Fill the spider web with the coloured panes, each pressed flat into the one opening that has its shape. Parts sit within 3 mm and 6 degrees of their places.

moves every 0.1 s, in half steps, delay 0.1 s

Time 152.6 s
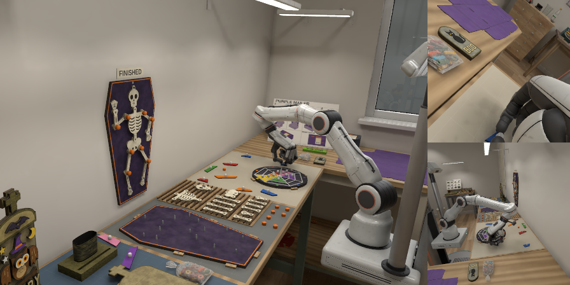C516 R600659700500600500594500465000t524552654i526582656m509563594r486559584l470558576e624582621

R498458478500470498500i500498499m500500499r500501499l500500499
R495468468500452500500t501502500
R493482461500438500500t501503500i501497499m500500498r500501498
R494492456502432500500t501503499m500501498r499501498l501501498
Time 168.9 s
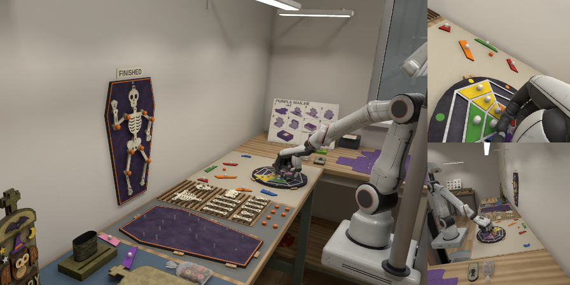C516 R592660651489599501424491565000t525554653i526581656m509563592r486560582l469558575e668551551

R500492498t500502500
R500492500500502500500
hold
R500500502
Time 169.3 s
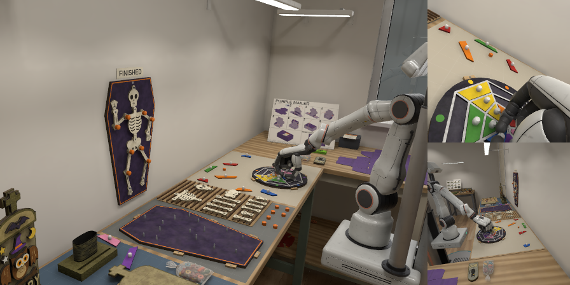C516 R592659651489599501425492565000t525553655i526581656m509564590r486561580l469559573e669552550

R500504502
R500506500
R502510500
R502514500
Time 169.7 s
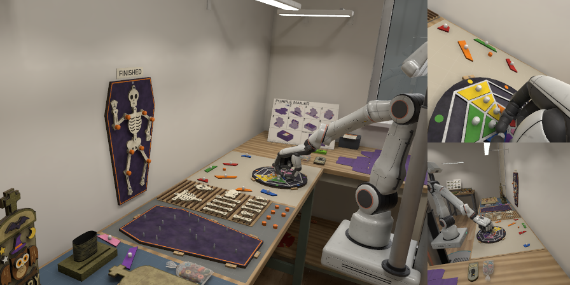C516 R592660651490599501425492565000t525553654i526581656m509564590r486561580l469559573e668551551

R502516498
R502514498
hold
hold
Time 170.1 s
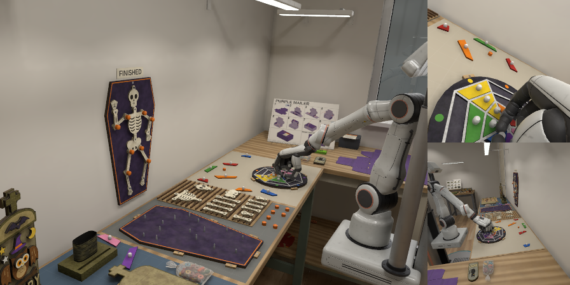C516 R592660651489599501425491566000t525554653i526581656m509564590r486561580l469559573e668551551

R500504498
R500498498
R502496496500498502500
R501496494
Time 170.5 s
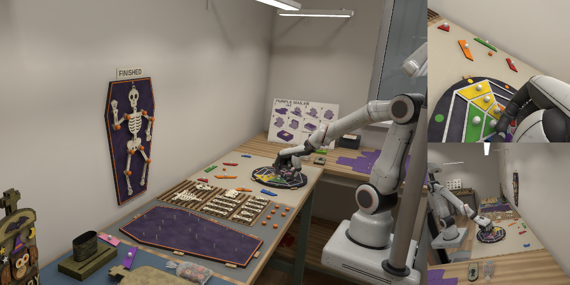C516 R592660651490599501425492565000t525554654i526581656m509564590r486561580l469559573e668551551

R499498492500498500500i501495497m500500499l500500499
R499500494
R500504496
R500508498l501500500
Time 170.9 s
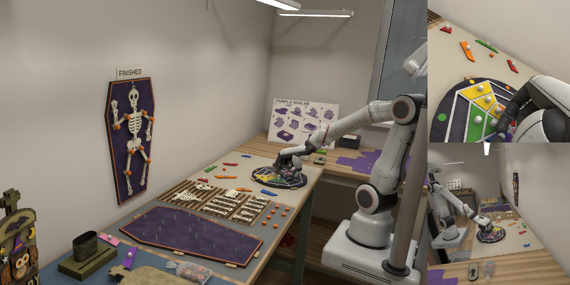C516 R592659650489599501424491565000t525553654i526580656m509564589r486561579l468559572e669552550

R500512498
R500516500
hold
hold
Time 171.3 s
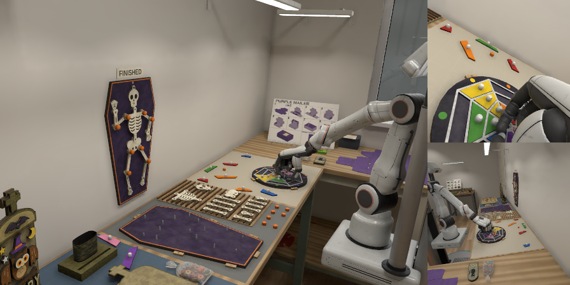C516 R592661650489599501424491565000t525554653i526580656m509564589r486561579l469559572e668551551

hold
R500504498t500501500i500498499
R500498498t501500500i500499500
Rt500499500i500501500
Rt500498500i500502500
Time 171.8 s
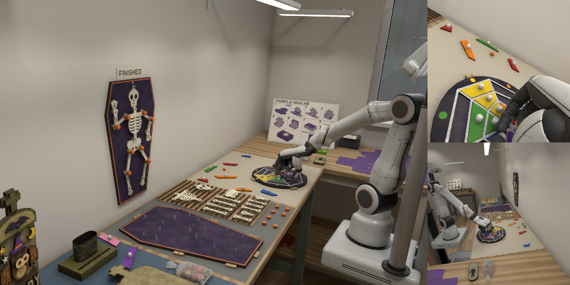C516 R593660650489599500424491565000t525553654i526581656m509564589r486561579l469559572e668552550

R500500500t500498500i500503500
Rt500497500i500503500
Rt500496500i500505500
Rt500497500
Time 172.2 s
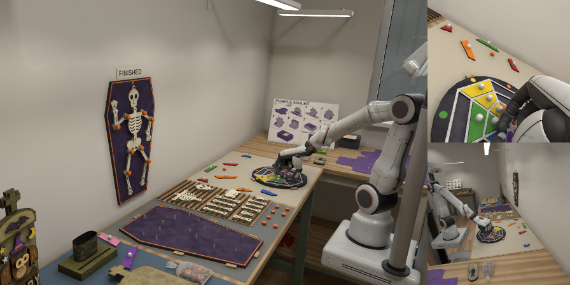C516 R593660650489599501424491564001t525551654i526583655m509564589r486561579l469559572e668552550

Ri499505501
hold
hold
R498494500
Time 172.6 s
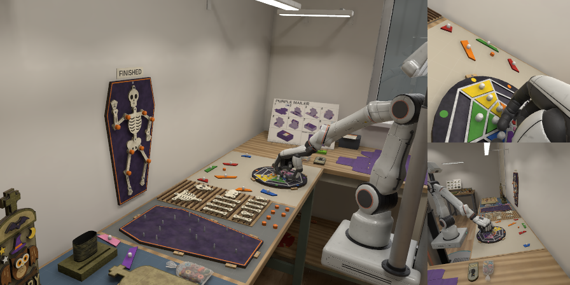C516 R593660650489599501424491564006t525548654i526586655m509564589r486561579l469559572e668552550

R500486500
R498472500
R498460498i500500501
R483458491500494498500t500499500i500499500m500498507r500500504l500498505
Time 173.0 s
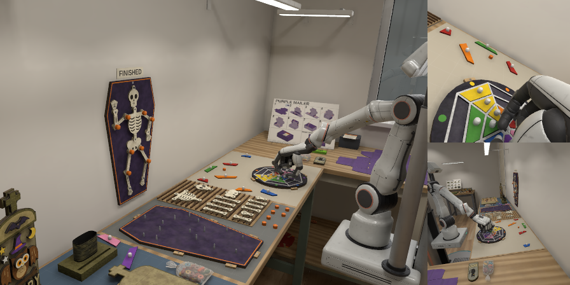C516 R592656650489599501424491564007t525548654i525588656m509564589r486561579l469559572e669552549

R462464479500486498500t500499501i500499500m500499508r500498505
R435478466502478496500t500499501m499501510r501497510l501497508
R414490455501470494500m499500509r500499506l501500505
R399498447501466494500t500499500m500499507r499500505l500501504
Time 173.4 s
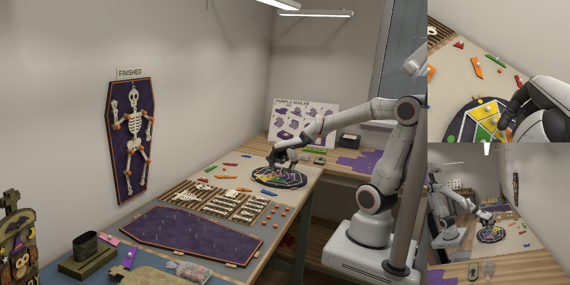C516 R582650644492600501417493555007t525547654i525588656m509563599r487558588l469556579e671552548

R395500445500464496500m500499505r499500503l501500502
R395502443500464496500r500499504l500500502
R397504443500464496500
R401512444498466498500l500499502
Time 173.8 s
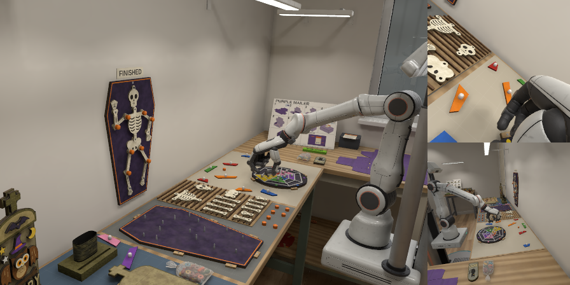C516 R560650632498600500405498531007t525546654i525588656m509562605r486558592l469557582e667550559

R405520450498468498500l501499501
R426522462498474500500l501499501
R451516472498482502500l501499501
R479508486498492502500
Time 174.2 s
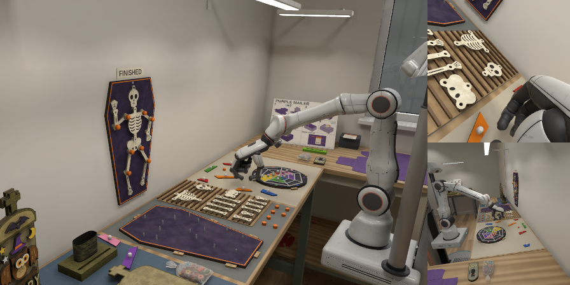C516 R543654622502600500400502510007t525546654i525588656m509562605r486558593l470556584e655550569

R494502497
hold
hold
hold
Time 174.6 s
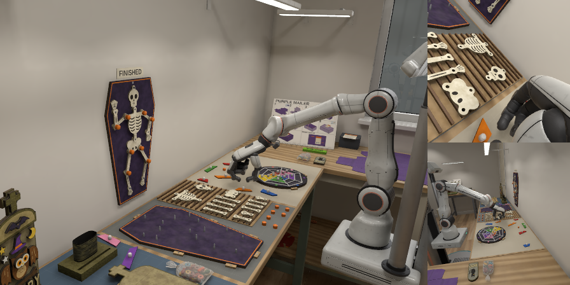C516 R541655621501600499400501507007t525546654i525588656m509562605r486558593l470555585e653551571

hold
R501506494
R503514486
R502520480500502502500
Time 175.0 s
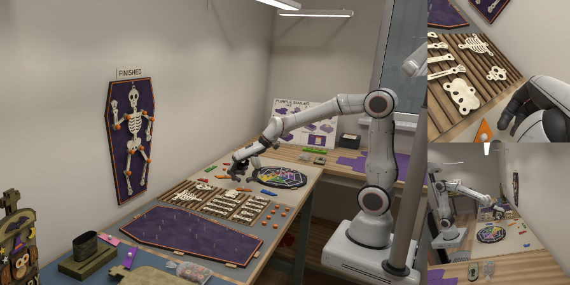C516 R541656620501600499400501508007t525546654i525588656m509562605r486558593l470555585e653551570

R500520480t500502500i500498500
R503522486l500500499
R501518494l500501500
R502514500
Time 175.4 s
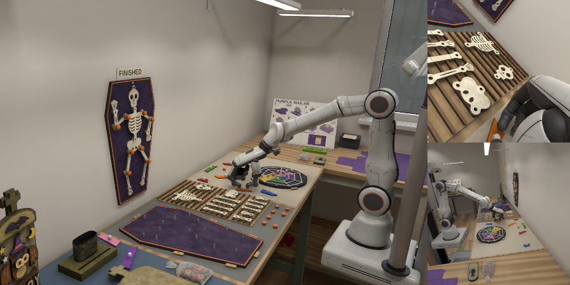C516 R541661617500600499400500508005t525548654i525586656m509562605r486557593l470555584e653551570

R500508500t500502499i500497499m500500498r500500498l501500498
Rt500499500i499500500m500500501r500499500l501500500
R502500500t500501499i500498499m500500499r500500499l500500499
Rt500502500i501498500m500500496r500501496l500501497
Rt500503499i501496499r500500496
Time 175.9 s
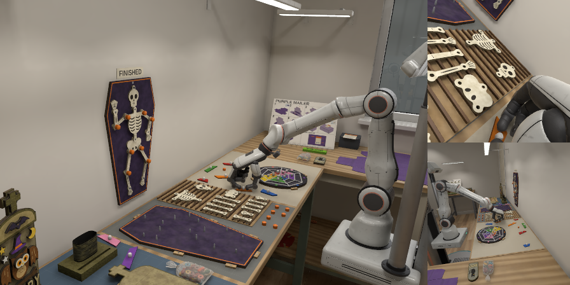C516 R541662617500600499400500508004t525548654i525585656m509561604r486557593l470556584e652551570

Rt500503499m500500495r500500496l501501496
Rt500503499i500497499m500500496r500500496l501501497
Rm500500496r500501496l501501497
Rt500502500m500500496r500501496l500501497
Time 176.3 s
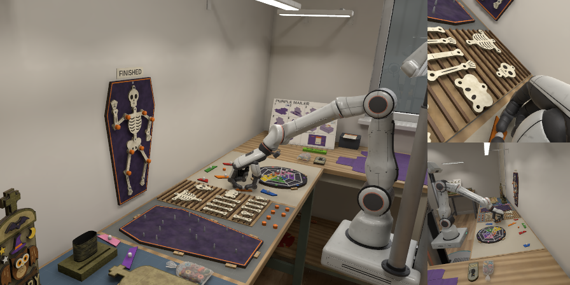C516 R541663617500600499400500508000t525551653i526582655m509562598r486557587l470557579e652551570

Ri500499500m500500496r499501496l500501497
Rm500501497r499501497
Ri500498500r499502498
hold
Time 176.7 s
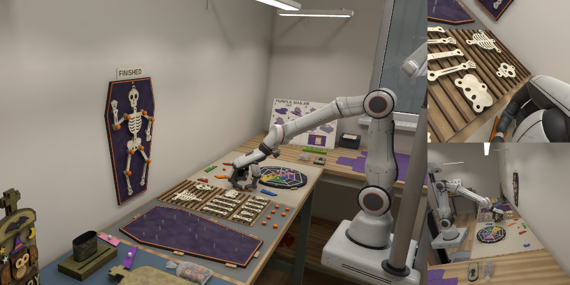C516 R541662617500600499400500508000t525552653i526582655m509562593r486559583l469559575e652551570

Rt500502500
R502498500i500498499
R502490500t500503500i500497499
R502480500t500503499m500501499l500500499
R502464502500502500500r500501499
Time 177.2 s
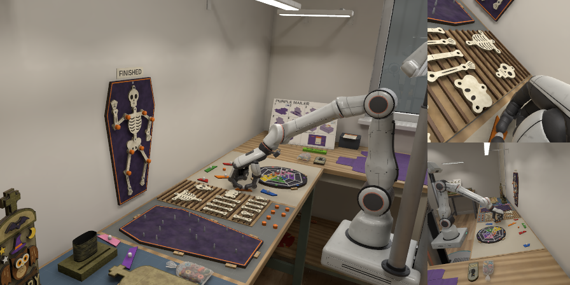C516 R541661617500600499400500508000t525552654i526581656m509563592r486560582l469559575e653551570

R502454502500504500500t500503499
R509454509500512500500t500504499i500496499m500500499
R516462521500524500500i501496499r500500499l501500499
R525476534500538500500m500500498r500501498
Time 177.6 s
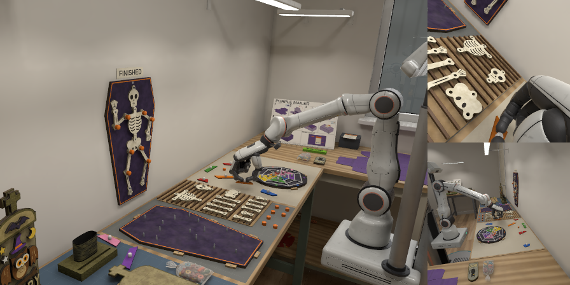C516 R542652618500600499401500515000t524552654i526581656m509563591r486560581l469559574e656550568

R530492540500546498500t501504498i501496498l500501499
R532498541500550498500
R532500541502550500500
R532498543502550500500
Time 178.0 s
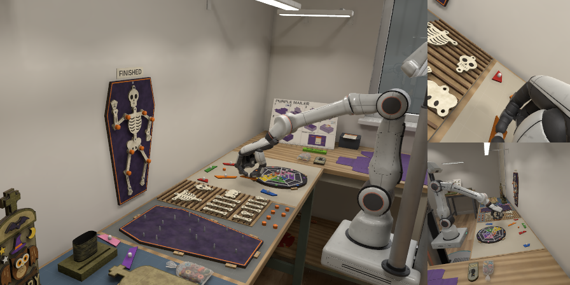C516 R548650627499600498412500548000t525552654i526581656m509563589r486561580l468560573e661550565

R532500543502550498500
R534500545502552498500
R536500549502556498500
R539500551502560496500
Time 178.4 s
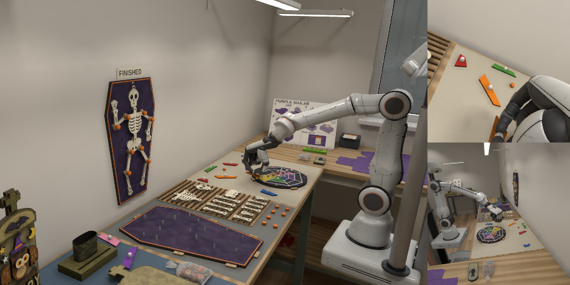C516 R555650637498600498437501578000t525552654i526581656m509563589r486561580l468560573e663550564

R539500555502562496500
R539500555504564498500
R541502555504564496500
R541502555502564496500
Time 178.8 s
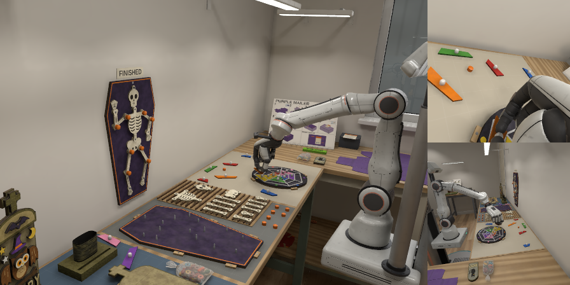C516 R563650648498600499479501598000t525552654i526581656m509563589r486561580l468560573e659550566

R541504557500566496500
R541508555502564496500
R539514553502562496500
R534518545500554498500
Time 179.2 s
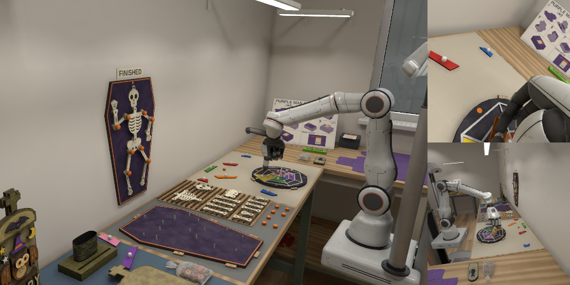C516 R571651661499600500527501596000t525552654i526581656m509563589r486561580l468560573e650551572

R525516532500538498500
R516512519500524498500
hold
R504502500
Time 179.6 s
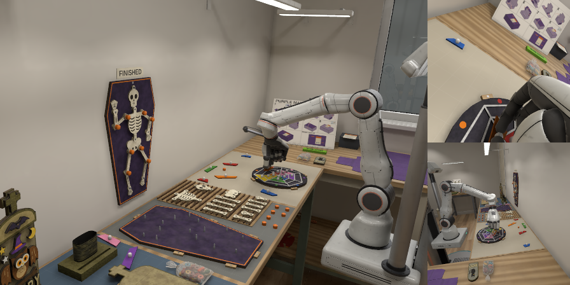C516 R575654667499600500550501587000t525552654i526581656m509563589r486561580l468560573e643553578

R502500500502500498500
R502500500
hold
hold
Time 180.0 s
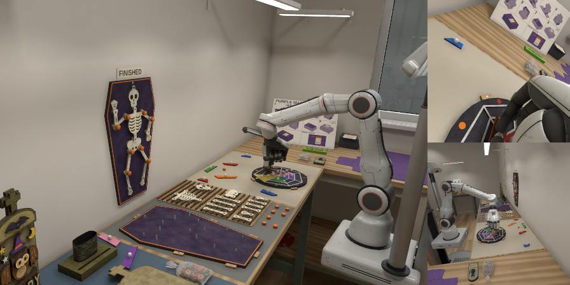C516 R576654667500600500550500586000t525552654i526581656m509563589r486561580l468560573e642553579

R502506500
R500514500498502500500
R500520500
R502518500
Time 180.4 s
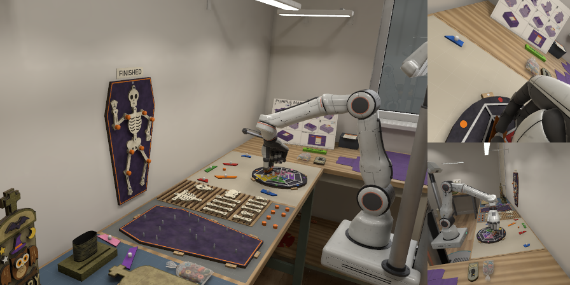C516 R575656667500600500551500586000t525552654i526581656m509563589r486561580l468560573e641554579

R502514500
R502510500
R502512500
R502512498
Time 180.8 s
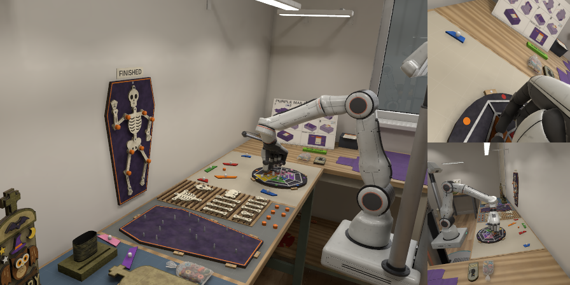C516 R576660667500600499551500586000t525552654i526580656m509563589r486561580l468560573e640554580

R502510498
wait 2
R502502498t500502500i500498500
R502498498t500501500i500500501
Rt500499500i500501500
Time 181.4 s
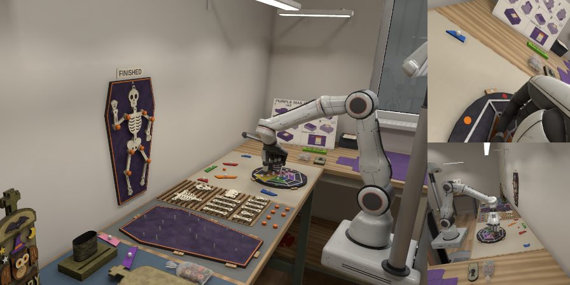C516 R576660667500600500551500586000t525552654i526581656m509563589r486561580l468560573e640554580

Rt500498499i500502499
R502500500t500497499i500502499
Rt500497500i500503500
Rt500497500i499503500
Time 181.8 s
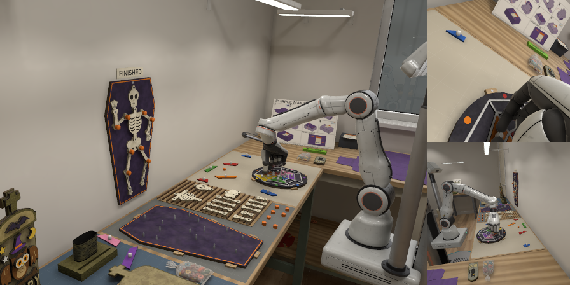C516 R576660667500600499551500586001t525550653i526583655m509563589r486561580l468560573e640554580

hold
R500496500t500499500
R500490500
R502482500t500499501i500501501m500499506r500497504l501497503
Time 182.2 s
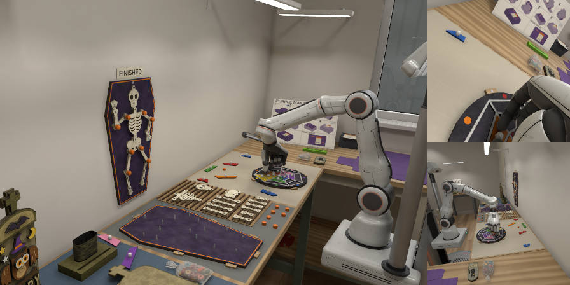C516 R576660667500600499551500586005t524548653i525586655m509563589r486561580l468560573e640554580

R500468500t500499501m500498510r500496505l500498504
R496458504500498500500t500499501i500501501m500498511r500497509l501497507
R479460518500488500500i500501500m500500509r500499507l501499505
R459470534500476500500m500501506r500500506
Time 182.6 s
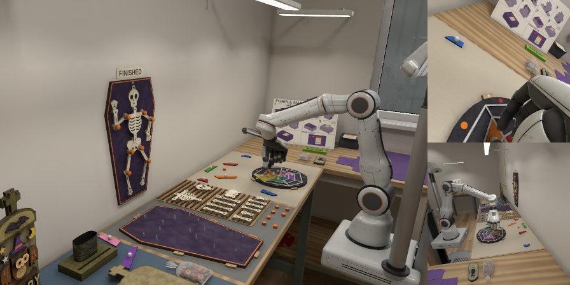C516 R575654667500600500551500586006t524546654i525587656m509561599r486557585l469557577e641554579

R434484554500460500500m500500503r500500503l501500502
R414494572500450502500m500500502r500500503l500500502
R403502581500444502500r500500503l500500502
R401506583502442502500l500500503
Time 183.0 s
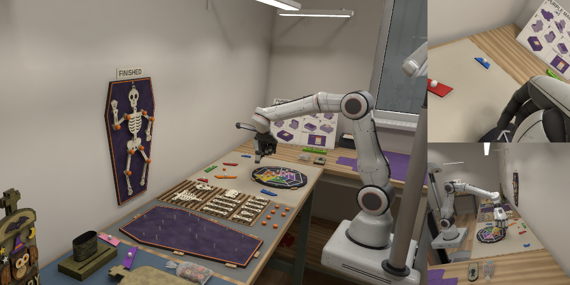C516 R561650678501600499525501597007t524546654i525587656m509561605r486557592l469556581e636556585

R405512581502444504500
R416518572503450506500
R438516554505462506500l501499501
R463510533505478506500
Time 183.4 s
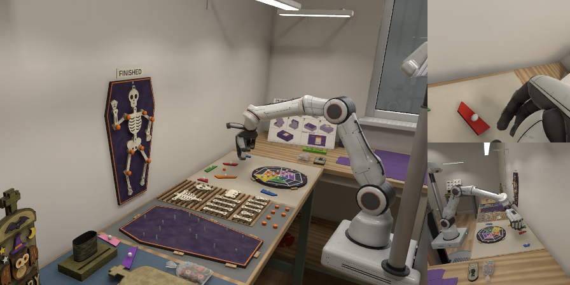C516 R540653695502600498485503599007t524546654i525588656m509561605r486557594l469556584e625565597

R483502516503490506500
R496500504
hold
hold
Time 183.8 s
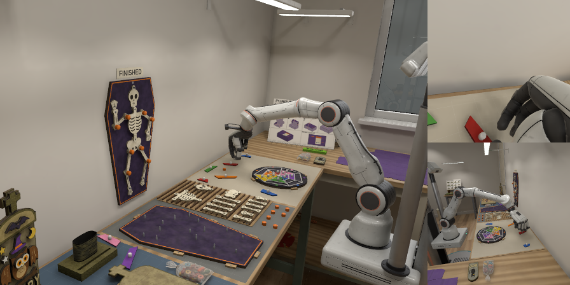C516 R535655699501600499474502597007t524546654i525588656m509561605r486557594l470555585e623568601

R496506496
R488516495
R481522494502500502500
R481520494t500501500i500498500
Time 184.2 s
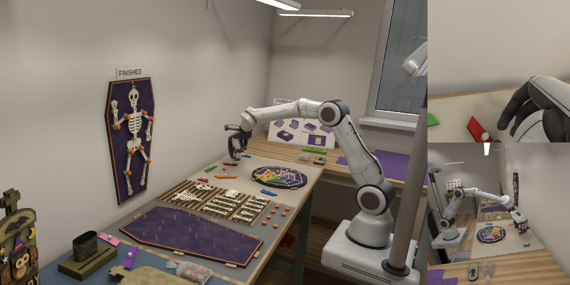C516 R534657699500600499474501597007t524546654i525588656m509561605r486557594l470555585e622568601

R488520495502502502500t500502499r500500499l500500499
R496520498t500502500r499500500l500501500
R500514500500500500500t500501500
R500506500t500503499i500497499m500500497r500500497l500501498
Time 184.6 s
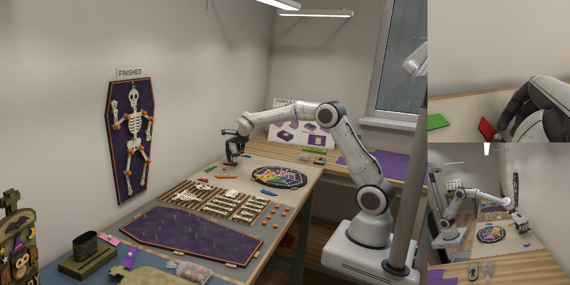C516 R531662698499600500475500597005t524548654i525586656m509561605r486557594l470555584e620569601

Rt500499500i499500500m499500500r501500500l501500500
R502500498t500501499i500498499m500500499r500500499l501500499
Rt500503499i500497499m500500496r500500496l501500496
Rr500500496l501500496
Rm500500495r500500496l501501496
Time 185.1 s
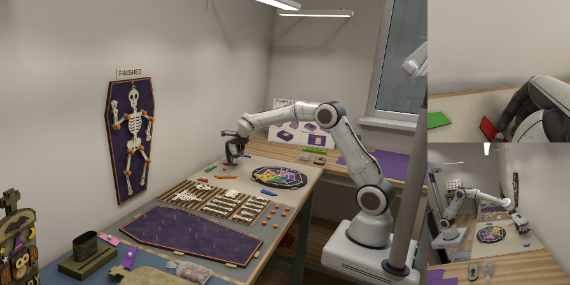C516 R531663698499600500475500597002t524549653i526584655m509561603r486557592l470556583e619570601

Rt500502500i500498500m500500496r500501496l501501497
Rm500500496l500501497
Rt500501500i500499500m500500496r500501496l500500497
Rt500502500i500499500m500501496r500501497l500501497
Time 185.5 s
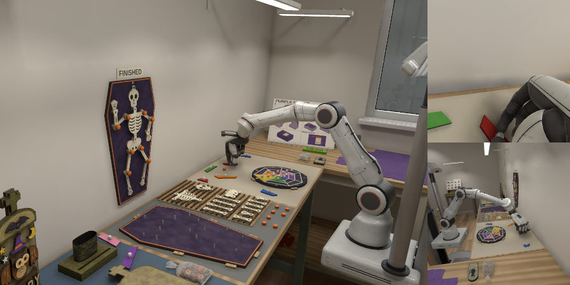C516 R531663698499600500475500597000t524551653i526581655m509562597r486558586l470557578e619570601

Rl500501498
R502494500i500498500r499502498
R502486500t500502499m500501499
R506472497t500503499i500497499l500500499
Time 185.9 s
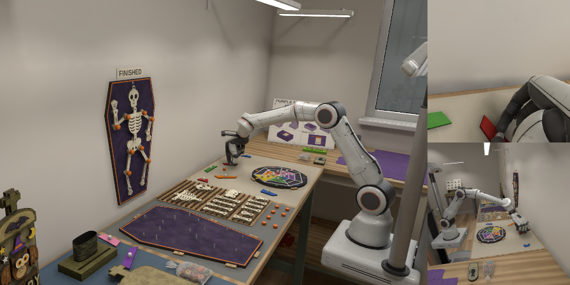C516 R531663698499600500475500597000t524552654i526582656m509563593r486559583l470558575e619570601

R512458495r500501499
R533452489500498500500t501503499
R563458482500494500500m500500499r500501499
R592470474500492500500t501503499i501496499
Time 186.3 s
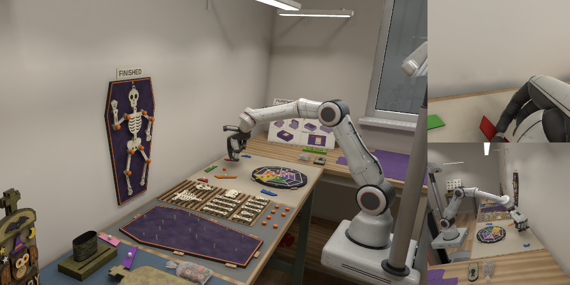C516 R534655697499600500474499597000t524552654i526581656m509563592r486560582l469558574e623566599

R615486466500490500500m500500498r500501498l500501499
R625496461498490500500t500504499
R629502461498490498500l500501499
R625508463498490498500
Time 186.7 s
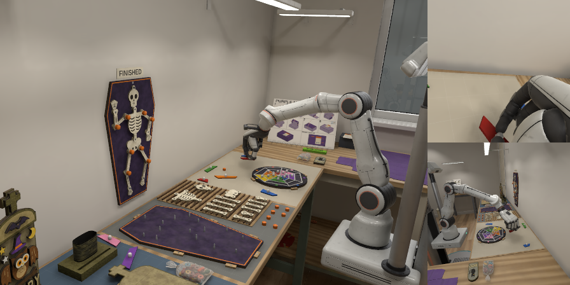C516 R557651691498600501468499595000t525552654i526581656m509563590r486561580l469559573e640556588

R617516466498490498500
R594516472498492498500
R567512480
R535506489498498498500
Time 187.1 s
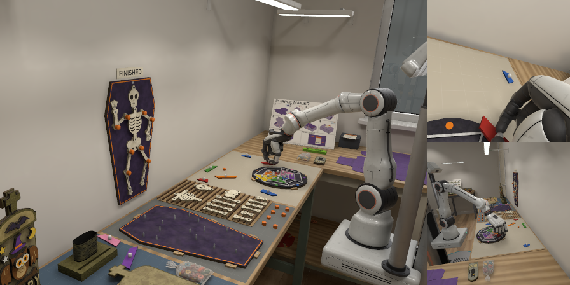C516 R581654684498600501461499592000t524552654i526581656m509563590r486561580l469560573e654551575

hold
R502502500
R500500500500500498500
hold
